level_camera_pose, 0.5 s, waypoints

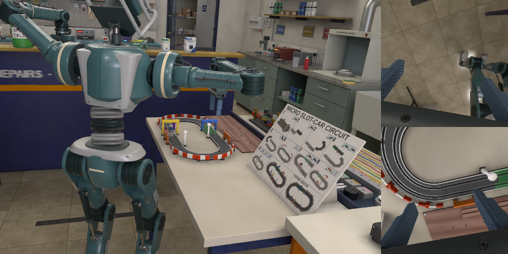R 138 410 1450, 0 100 0, -26 0 96, 80. L -635 262 1719, 0 100 0, 97 0 -25, 110. Base. Camera 581, 2 33 95, 100 -6 0
R535602612500600500474500596080 L341565680500600500597500475110 B500500500

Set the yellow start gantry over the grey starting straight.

R552600589500600500474500596080
